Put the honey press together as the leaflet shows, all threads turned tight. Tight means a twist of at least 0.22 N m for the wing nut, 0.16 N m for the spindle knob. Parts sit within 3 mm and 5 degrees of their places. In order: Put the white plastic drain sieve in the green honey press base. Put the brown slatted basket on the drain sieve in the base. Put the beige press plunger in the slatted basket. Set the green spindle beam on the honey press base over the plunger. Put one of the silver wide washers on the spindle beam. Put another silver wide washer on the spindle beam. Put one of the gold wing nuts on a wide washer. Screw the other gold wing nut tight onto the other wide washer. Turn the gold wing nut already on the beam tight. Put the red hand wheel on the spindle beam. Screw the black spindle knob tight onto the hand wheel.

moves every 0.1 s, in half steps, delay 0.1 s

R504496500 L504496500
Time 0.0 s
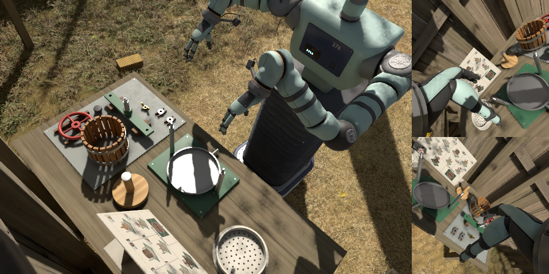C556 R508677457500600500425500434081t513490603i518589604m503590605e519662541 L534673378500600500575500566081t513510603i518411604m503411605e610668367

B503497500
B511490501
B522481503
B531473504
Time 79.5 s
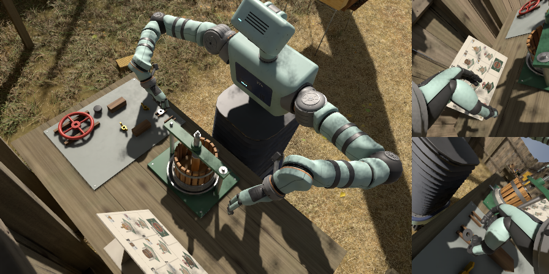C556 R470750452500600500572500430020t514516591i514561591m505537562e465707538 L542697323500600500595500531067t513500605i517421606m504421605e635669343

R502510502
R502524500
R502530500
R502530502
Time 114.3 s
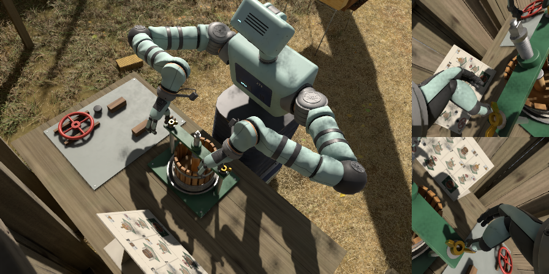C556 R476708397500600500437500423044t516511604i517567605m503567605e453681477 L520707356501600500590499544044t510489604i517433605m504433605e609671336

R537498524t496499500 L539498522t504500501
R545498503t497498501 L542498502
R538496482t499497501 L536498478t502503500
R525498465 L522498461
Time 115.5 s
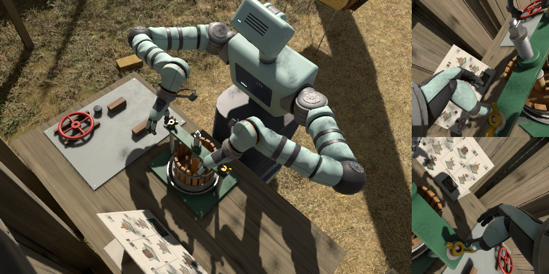C556 R476708396500600500437500423045t515510605i517567605m503568605e453682476 L519708356501600500590499544045t510490604i517433605m504433605e609671336

Lt503498501
R502498502 Lt504499501
R503498506 L504496504
R512498521 L514496519
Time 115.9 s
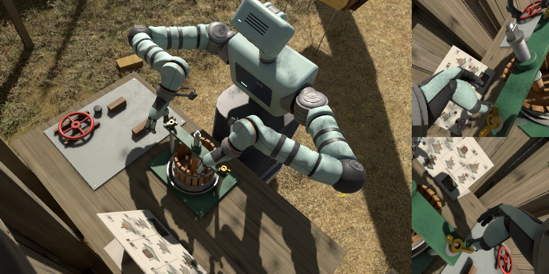C556 R476708397500600500437500422044t513512605i517567605m503568605e453682478 L519708356500600500590499544042t513487605i517433605m504433605e608670337

R523496532t499498499 L527496529t502502500
R537496524 L538496520
R545498505 L544498499t501503500
R538498482t500497500 L536500476t500503500
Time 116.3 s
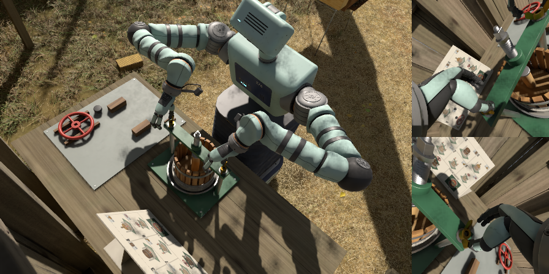C556 R482708401500600500437500423044t511511604i517567605m503568605e454678478 L526708360500600500590500544042t515487605i517433605m504433605e615669338

R527498465 L520498462t499503500
R504498459 L496498460t498503500
R482498464t502500500 L476498466t497502499
R464498480t503501500e498528496 L462498486t496500499
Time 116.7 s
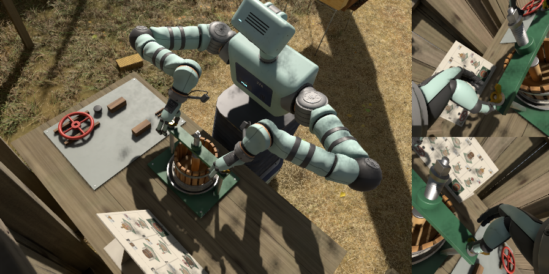C556 R485708394500600501437501422048t511507604i517567605m503568605e455678472 L527708352500600501590499544046t515491605i517433605m504433605e619670338

R458498500t502503501 L456498507
R462498522 L467498528t498497500
R476498539t499504501 L482496542t500496500
R499498544 L507496546t502496500
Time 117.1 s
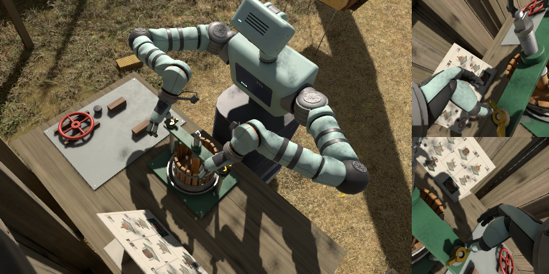C556 R476709395500600500437501423045t515510605i517567605m503568605e453682477 L519708355501600500590499544046t509491604i517433605m504433605e609670337

R518496542t497502500 L526496539
R533494529 L537494522t504500501
R539494510t497499499 L539494504t504502501
R534496494t499498499 L533496489
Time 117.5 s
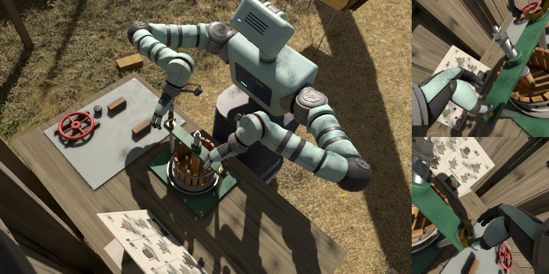C556 R481708401500600500437500423042t512513605i517567605m503568605e453679480 L525708360500600500590500544041t513486604i517433605m504433605e612669337

R528496483t500497499 L524498477t501503500
R520496478t501497500 L513498474
R510498479 L506498477t498503500
R502498482t503499500 L498496482
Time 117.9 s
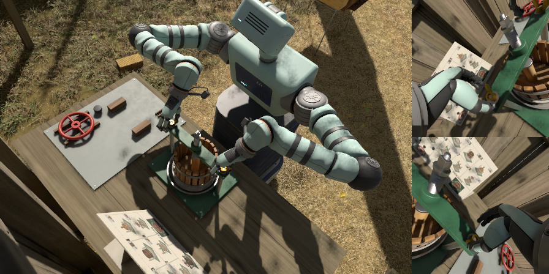C556 R486708397500600500437500422047t510508604i517567605m503568605e455677473 L529708355500600501590499544044t517489604i517433605m504433605e620669338

R498498482 L494496483t495501500
R496498482t505502500 L492498483t493499500
R496496484t506505501 L492498483t491497500
R497496486t506507501 L495498486t490494500
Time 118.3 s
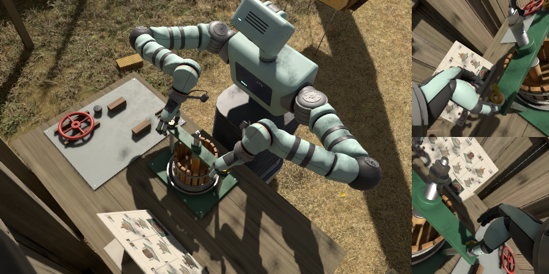C556 R485708394500600500437501422052t509504604i517567605m503568605e456678471 L528708353500600501590499544050t519495605i517433605m504433605e619670338

R497498488t507510501 L497498488t489491500
R499498490t508513501 L499498488t488489499
Rt509515500e499512494 Lt487487499
Rt509517500 Lt487485498
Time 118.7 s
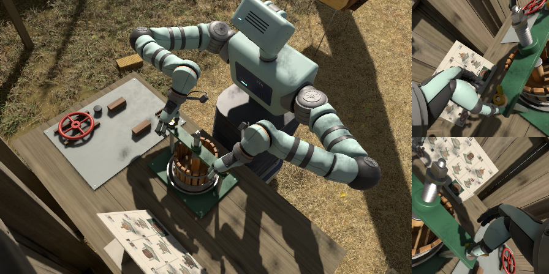C556 R485708393500600500437500422055t509501604i517567605m503568605e456679470 L527708352500600501590499544052t518497605i517433605m504433605e619670338

Rt509519500 Lt486484498
Rt510520499 Lt486483498
Rt510521499 Lt486482497
Rt510522499 Lt487481497
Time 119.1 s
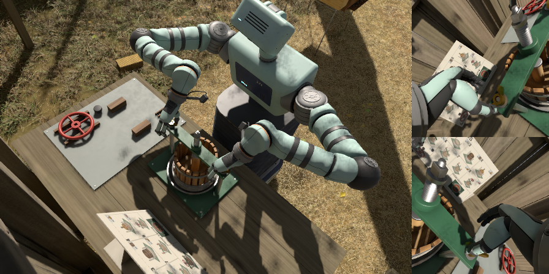C556 R485708394500600500437500422052t510503604i517567605m503568605e456680470 L527708352500600501590499545050t515495605i517433605m504433605e618670338

Rt510522498 Lt487480497
Rt509523498 Lt487479496
Rt509523498 Lt487479496
R497498486t509524497 L497498486t487478496
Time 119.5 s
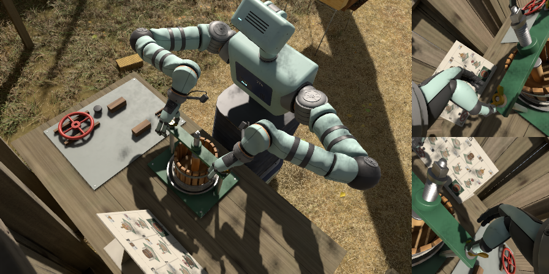C556 R485708394500600500438500422050t512505604i517567605m503568605e456680470 L527708353500600501590499545049t514494604i517433605m504433605e618670338

R494498481t509525497 L494498483t488477495
R494498479t509526497 L494498481t488476495
Rt509528496 Lt488475495
Rt510530496 Lt488474495
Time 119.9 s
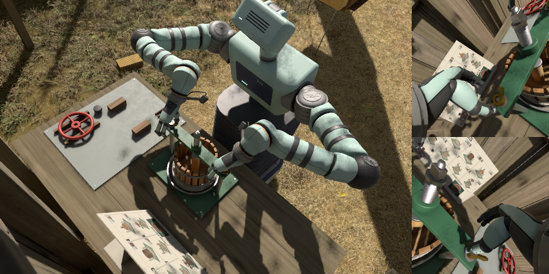C556 R484708393500600500438500422053t512503604i517567605m503568605e456680469 L527708352500600500590499545049t514494604i517433605m504433605e618671337

Rt510531495 Lt488473494
Rt510532495 Lt488472494
Rt510533495 Lt488471494
Lt488470493
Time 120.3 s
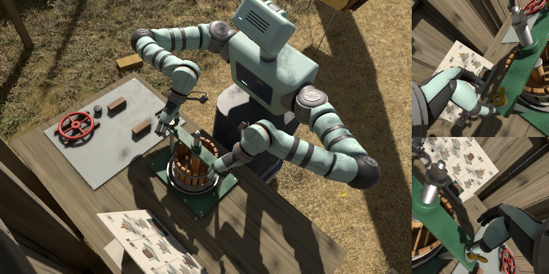C556 R485708393500600500438500422051t512504604i517567605m503568605e456680469 L527708352500600501589499545049t513494604i517433605m504433605e618671337

Lt488470493
Lt488469493
Rt507531494 Lt489469492
R495500486 Lt489469492
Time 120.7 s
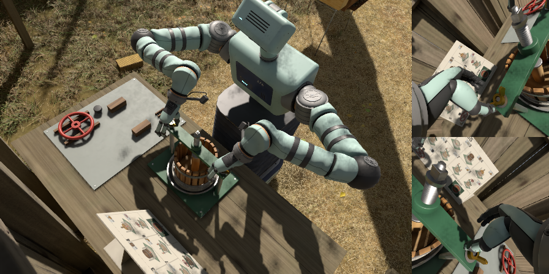C556 R485708392500600500438500422049t515506605i517567605m503568605e456680469 L527708352500600501589499545048t513493604i517433605m504433605e618671337

Rt506531494 Lt489468492
Lt490468491
Rt505530494
Lt491468491
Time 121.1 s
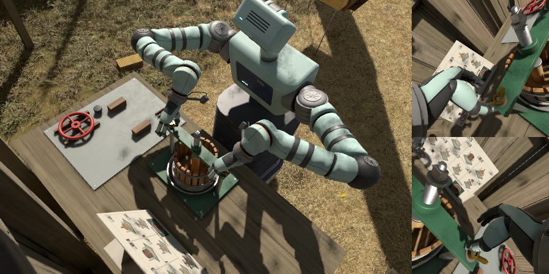C556 R485708393500600500438500422048t515507605i517567605m503568605e456680469 L527707352500600501589499545046t512491604i517433605m504433605e618671337

Rt504530494
Lt491468491
Rt504530495
Rt504529495i500501500
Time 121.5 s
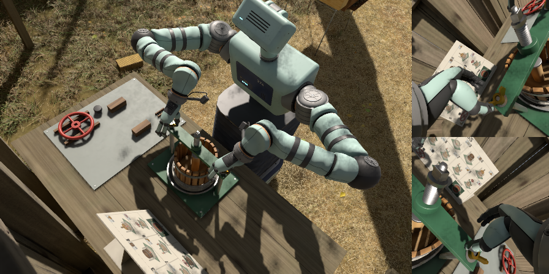C556 R485708392500600500437500422048t514507605i517567605m503568605e456680469 L527708352500600501590499545045t512490604i517433605m504433605e618671337

R496500496t504525496i500504500m500504500 L497498490t491469492
R503500512 L508498503t491470492
R502488516t504523497 L510486503t492472492
R491466511t503517497 L507466493t494477493
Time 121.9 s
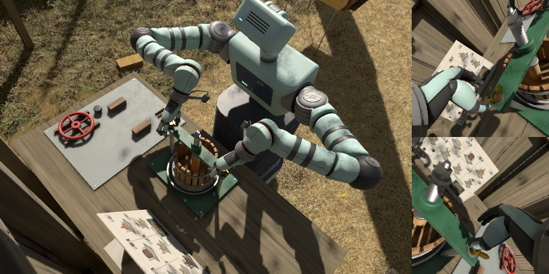C556 R486708395501600500437501422044t515515604i517571605m503571605e456680470 L529707354500600501590499545037t508482604i517433605m504433605e619670338

R472458523500508500500t500513498 L519458472500504500500t496480494
R446462546500516500500t498511498 L539466452500508500500t503498500
R432472563500520500500t496491501 L556474440498510500500t506518505
R427476570498520500500t496483502e488500578 L562474437498510500500t507523506
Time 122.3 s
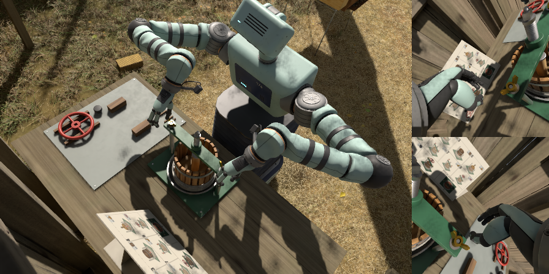C556 R477701401501600500431501427032t516527603i517571605m503572605e454674478 L535701345500600501591499541021t504466599i517433605m504433605e627668340

R422490562500522500500t497482501e491510569 L552478444500508500500t508519504
R415508551502524502500e494514559 L536486458500506498500
R411526537502522502500t499494500e495526545 L518492476500504498500
R412542523500522500500 L505496491
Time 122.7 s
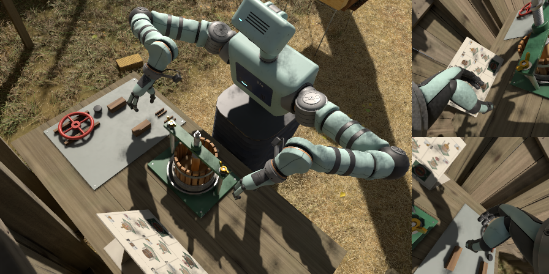C556 R459701413501600500420500440050t513509604i517571605m503572605e452675495 L545697334500600501593500536043t512488605i517433605m504433605e639667346

R414548519500524500500
R416550519500522502500
R415550517500520502500
R415550517500522502500
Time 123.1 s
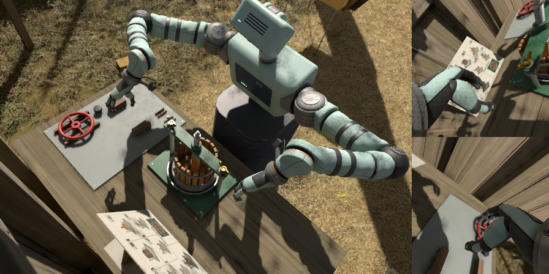C556 R439712417501600500411501455052t513507604i517571605m503572605e451682501 L545697333501600500594499535044t513488605i517433605m504433605e640667346

R415552515498522502500
R415552515498522502500
R415550517500522502500
R415550515500522502500
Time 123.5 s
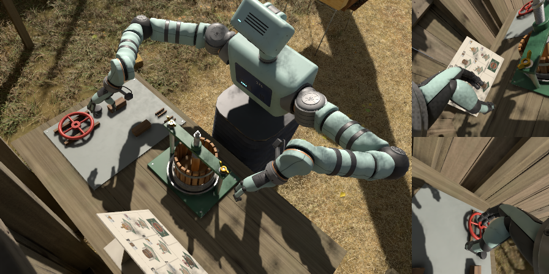C556 R420724421501600500404501470052t513507604i517571605m503572605e451688503 L545697333501600500594499535044t513488605i517433605m504433605e640667346

R417550515498520502500
R415552515498520502500
R415550515500520502500
R419550514500520502500
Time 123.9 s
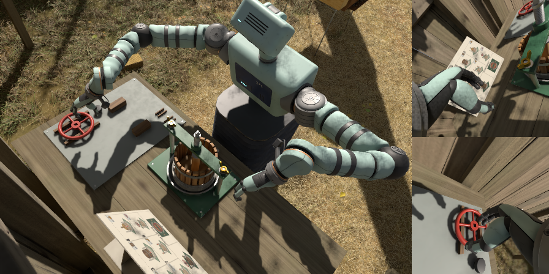C556 R400736424501600500401501486052t513507604i517571605m503572605e451695499 L545697333501600500594499535044t513488605i517433605m504433605e640667346

R433542511500518502500
R452528507498514502500
R474514503
R492504501500502502500
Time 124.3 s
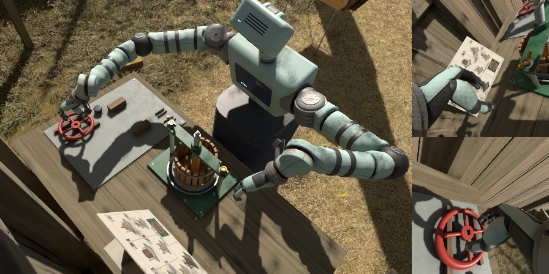C556 R386745427501600500400501498052t513507604i517571605m503572605e451700491 L545697333501600500594499535044t513488605i517433605m504433605e640667346

hold
hold
hold
hold
R502498502
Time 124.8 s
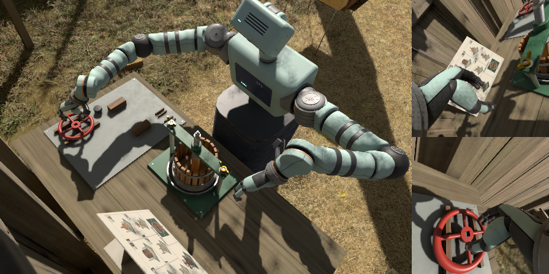C556 R386745427501600500400501499052t513507604i517571605m503572605e451700490 L545697333501600500594499535044t513488605i517433605m504433605e640667346

R500508500
R498522500
R500530502
R500530502
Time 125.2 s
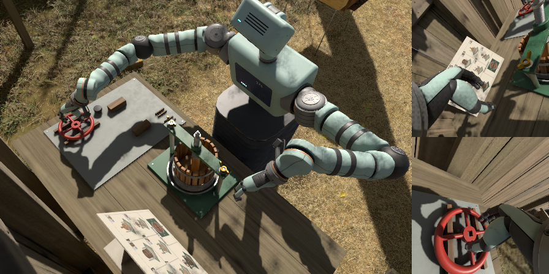C556 R385749426501600500400501499052t513507604i517571605m503572605e452702489 L545697333501600500594499535044t513488605i517433605m504433605e640667346

R502526502
R502520502498500502500
R502508502
R502500502500500500500
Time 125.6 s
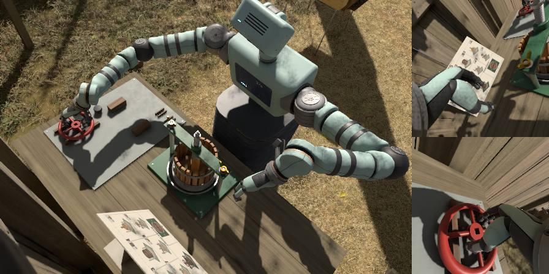C556 R385755426500600500400500499052t513507604i517571605m503572605e452705489 L545697333501600500594499535044t513488605i517433605m504433605e640667346

hold
hold
Rt500503500i500497500m500497500
R502498502t500509500i500491500m500492500
Rt500512500i500488500m500488500
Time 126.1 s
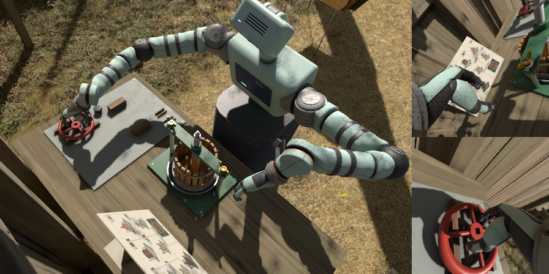C556 R385755426500600500400500499050t513508604i517570605m503571605e452705489 L545697333501600500594499535044t513488605i517433605m504433605e640667346

Rt500512500i500488500m500488500
Rt500509500i500495500m500493500
Rt500499500i501500500m501500500
Rt501510498i500493498m501498499
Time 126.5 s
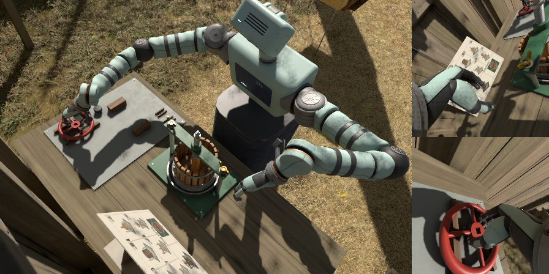C556 R385755426500600500400500499031t512517605i517560606m503560605e452705489 L545697333501600500594499535044t513488605i517433605m504433605e640667346

R502498502t502521494i500486496m500494498
Rt503525492i499484495m500492497
Rt502519495i499487497m500494498
Rt502520494i499485496m500492498
